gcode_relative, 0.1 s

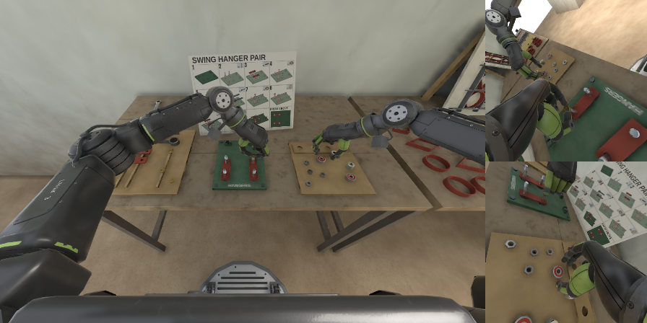R 491 -296 41, 1 -1 -100, 58 81 0, 40, tips 15 19 125, 24 74 126, 6 74 125, -10 41 66, -21 39 59. L 475 -41 44, 6 -2 -100, 26 97 0, 6, tips 18 -32 107, 18 -60 108, 6 -44 64, -10 -42 58, -22 -41 53. Base. Head 0 50. Camera 100 -2 464, 64 0 -77, 0 -100 0

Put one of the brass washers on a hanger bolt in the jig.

T1 G91 G1 X0.0 Y0.0 Z0.0 A0.0 B0.0 C0.0 S40.4
T2 G91 G1 X-0.1 Y0.2 Z-0.8 A0.0 B0.0 C0.0 S0.0
